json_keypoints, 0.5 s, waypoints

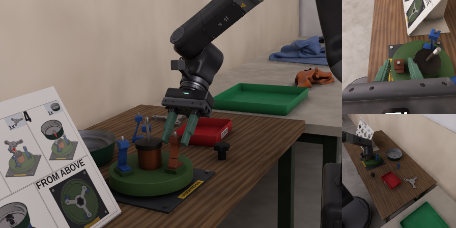R 491 106 120, 16 69 -71, 98 -22 0, 40. Base. Camera 174 1063 465, 31 -91 -27, -95 -31 -6
{"arm": {"points": [472.4, 23.3, 204.9, 461.8, 112.4, 119.8, 520.6, 99.0, 119.8]}, "base": [0.0, 0.0, 0.000]}

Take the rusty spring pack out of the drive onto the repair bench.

{"arm": {"points": [472.2, 23.3, 204.3, 481.2, 107.9, 119.1, 501.0, 103.4, 119.1]}, "base": [0.0, 0.2, 0.000]}
